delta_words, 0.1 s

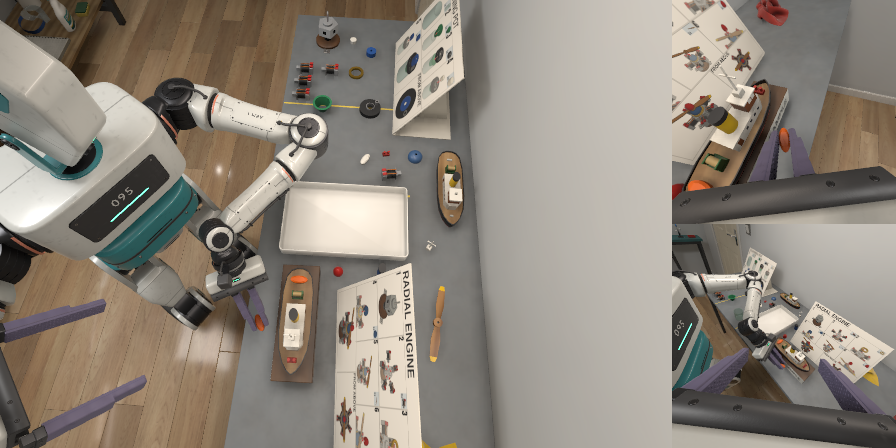R -323 571 52, 60 65 46, 62 -2 -78, 128. L -184 925 137, 25 77 -58, -92 0 -40, 19. Base. Camera 1004, 1 92 40, 100 -1 0

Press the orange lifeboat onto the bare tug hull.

R right 0 L right 12 up 34 away 31 tipaway 2 ccw 7 close 19 B500500500
